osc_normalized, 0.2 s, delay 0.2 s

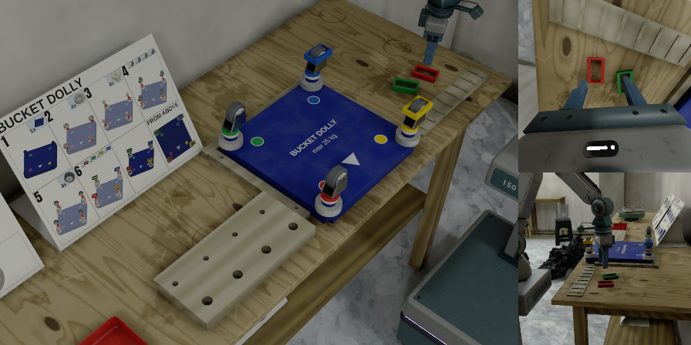R 24 -410 94, 1 1 -100, 93 37 1, 61. Base. Camera 1440 255 1200, -52 -46 -72, -67 74 1

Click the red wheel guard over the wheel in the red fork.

[-0.016, -0.009, -0.091, 0.006, -0.004, -0.027, -0.11, 0.000, 0.000, 0.000]
